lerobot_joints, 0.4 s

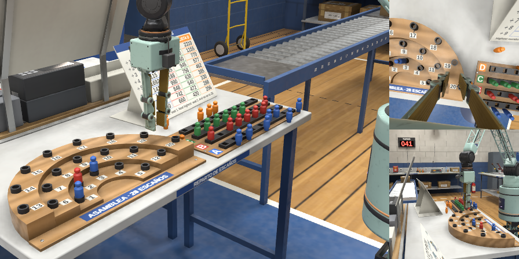R joints -34 38 108 1 33 33, 641 423 955, 1 2 -100, 0 -100 -2, 34. Torso joints 150. Base. Camera -308 1374 1487, 59 -71 -39, -76 -64 0
{"j1.pos": -34.4, "j2.pos": 38.4, "j3.pos": 107.9, "j4.pos": 1.4, "j5.pos": 32.8, "j6.pos": 33.1, "grip.pos": 19, "t1.pos": 149.6, "forward.pos": 0.0, "left.pos": 0.0, "turn_left.pos": 0.0}

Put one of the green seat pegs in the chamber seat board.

{"j1.pos": -27.9, "j2.pos": 35.6, "j3.pos": 115.7, "j4.pos": 0.3, "j5.pos": 28.7, "j6.pos": 27.6, "grip.pos": 19, "t1.pos": 149.6, "forward.pos": 0.0, "left.pos": 0.1, "turn_left.pos": 0.0}
